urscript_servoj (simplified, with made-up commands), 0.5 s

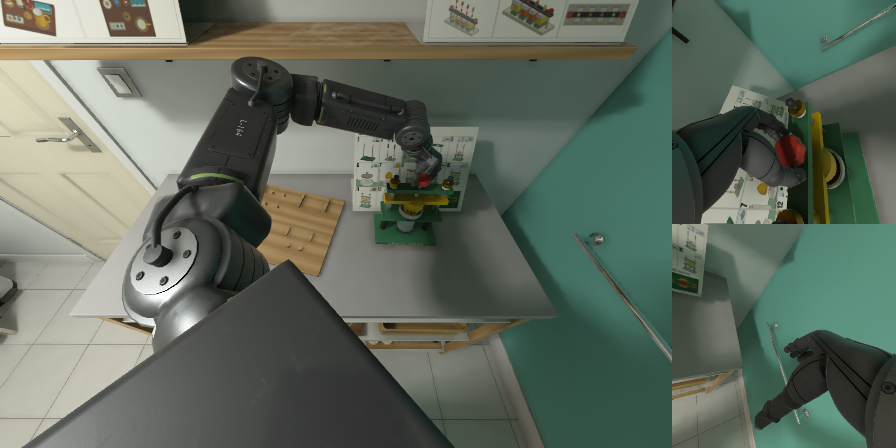R joints 133 57 -119 115 -97 67 -122, 520 -229 406, 0 0 -100, 100 0 0, 81, tips 13 -10 103, 18 89 104, 3 90 105, -11 90 102, -24 88 86. L joints 103 52 -115 93 76 -44 38, 608 255 245, -2 0 -100, -98 20 2, 47, tips 14 -10 105, 20 -70 105, 5 -70 106, -8 -34 52, -18 -33 47. Torso joints 820. Base. Head 48 52. Camera 104 56 664, 41 46 -79, 74 -67 0
right: servoj([2.3248, 0.9934, -2.0819, 2.0004, -1.6978, 1.1640, -2.1239])
right: rq_move(0)
right: set_thumb([0.013, -0.010, 0.103])
right: set_index([0.018, 0.089, 0.104])
right: set_middle([0.003, 0.090, 0.105])
right: set_ring([-0.011, 0.090, 0.102])
right: set_little([-0.024, 0.088, 0.086])
left: servoj([1.8031, 0.9114, -2.0136, 1.6222, 1.3186, -0.7706, 0.6644])
left: rq_move(105)
left: set_thumb([0.014, -0.010, 0.105])
left: set_index([0.020, -0.070, 0.105])
left: set_middle([0.005, -0.070, 0.106])
left: set_ring([-0.008, -0.034, 0.052])
left: set_little([-0.018, -0.033, 0.047])
set_torso([0.820])
set_base([0.000, 0.000, 0.0000])
set_head([0.8381, 0.9080])

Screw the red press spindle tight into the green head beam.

right: servoj([2.3243, 0.9930, -2.0821, 2.0020, -1.6995, 1.1639, -2.1215])
left: servoj([1.8024, 0.7325, -2.0187, 1.6242, 1.0569, -1.2669, 1.6548])
left: rq_move(139)
left: set_thumb([0.013, -0.017, 0.104])
left: set_index([0.020, -0.065, 0.105])
left: set_middle([0.005, -0.064, 0.105])
left: set_ring([-0.008, -0.034, 0.056])
left: set_little([-0.018, -0.033, 0.050])
